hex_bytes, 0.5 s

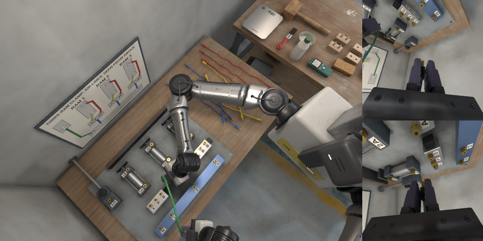R -55 1002 53, -47 82 -32, 55 -1 -83, 11. L 22 852 -130, -56 82 6, -10 0 -100, 11. Base. Camera 1170, 0 95 31, 100 0 0

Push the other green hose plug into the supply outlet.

3FE641BC78087FA7F9FFA81C9B2CE6800800800FFF800800800
